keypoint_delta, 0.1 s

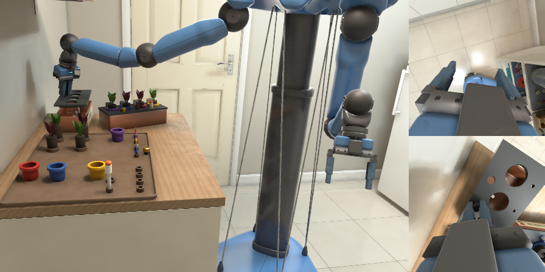R -583 355 1492, -24 95 18, 60 0 80, 15. L 420 418 873, -9 93 -36, -97 1 25, 94. Base. Camera 495, 2 33 94, 100 -5 0

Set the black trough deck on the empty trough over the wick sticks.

R497511502505500508497500496 L500500499 B500500500
